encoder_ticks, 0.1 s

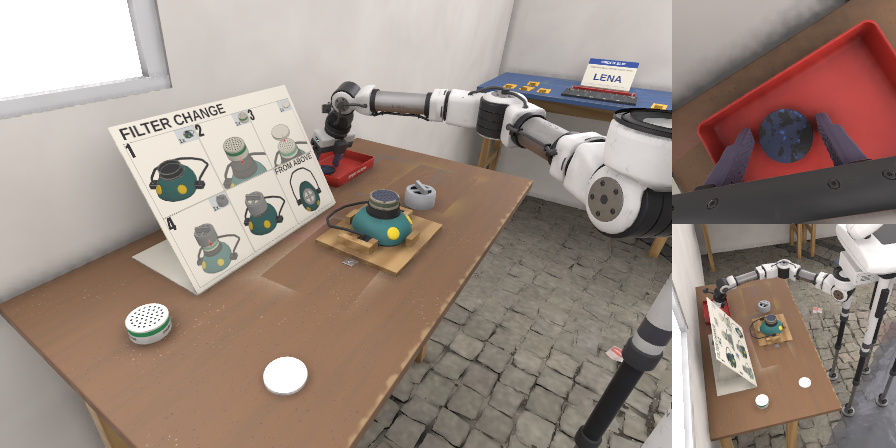R joints 49 93 -94 63 -98 68 34, 945 -223 841, 38 -11 -92, -30 -95 -1, 71. Torso joints 562. Base. Camera 302 644 1280, 49 -71 -51, -82 -58 2
2606,3103,979,2761,934,2819,2434,71,562,0,0,2048

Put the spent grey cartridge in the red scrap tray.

2606,3109,983,2761,938,2824,2433,71,562,0,0,2048
